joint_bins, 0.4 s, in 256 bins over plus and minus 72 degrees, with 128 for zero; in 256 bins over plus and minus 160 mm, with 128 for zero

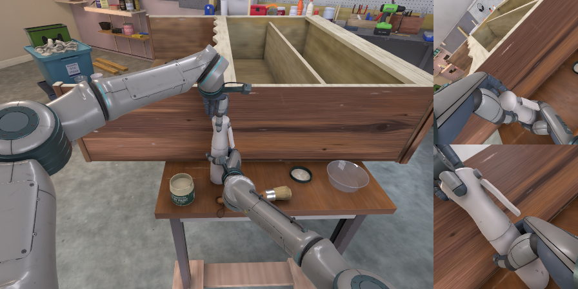R joints 73 -16 84 40 -16 28 -13, 688 304 102, 31 91 -27, 95 -32 1, 28, tips 20 25 125, 24 71 122, 3 66 125, -13 71 119, -28 78 107. L joints 124 44 60 77 66 78 -154, 679 279 241, -1 0 -100, -96 -28 1, 39, tips 15 -21 127, 25 -77 124, 2 -74 125, -12 -63 119, -28 -74 107. Torso joints 686. Camera 129 37 615, 72 33 -61, 42 -91 0

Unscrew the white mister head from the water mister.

125 130 130 133 106 134 139 35 128 128 128 128 128 128 128 128 128 128 128 128 128 128 128 136 110 114 128 108 165 189 59 129 128 128 128 128 128 128 128 128 128 129 128 128 128 128 128
